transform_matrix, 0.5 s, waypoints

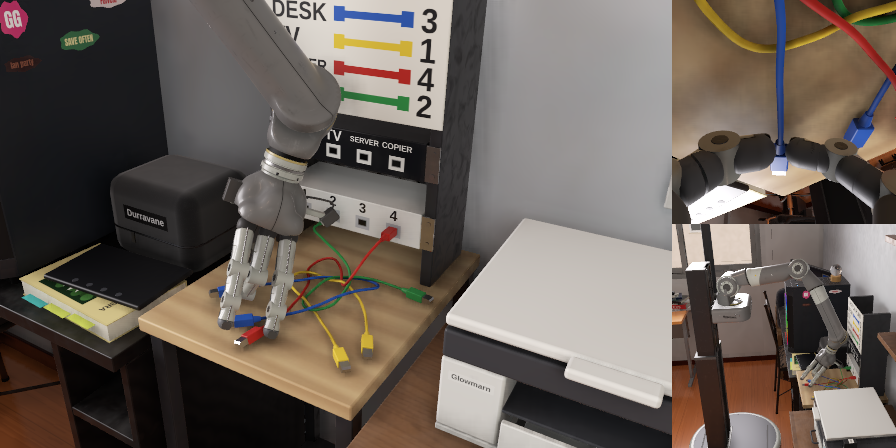R 517 -193 18, -36 18 -92, -66 -74 11, 6, tips 0 -18 159, 30 103 172, 0 11 160, -30 102 173. Camera -58 -725 495, 76 49 -44, 54 -84 0
matrix: 0.660 -0.662 -0.355 0.517 -0.647 -0.741 0.180 -0.193 -0.382 0.111 -0.917 0.018; gripper: 0.006; thumb: 0.000 -0.018 0.159; index: 0.030 0.103 0.172; middle: 0.000 0.011 0.160; ring: -0.030 0.102 0.173

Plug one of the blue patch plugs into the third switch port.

matrix: 0.891 -0.176 -0.419 0.492 -0.195 -0.981 -0.004 -0.206 -0.410 0.085 -0.908 0.062; gripper: 0.000; thumb: 0.000 -0.005 0.151; index: 0.030 0.096 0.176; middle: 0.000 -0.007 0.149; ring: -0.030 0.097 0.176
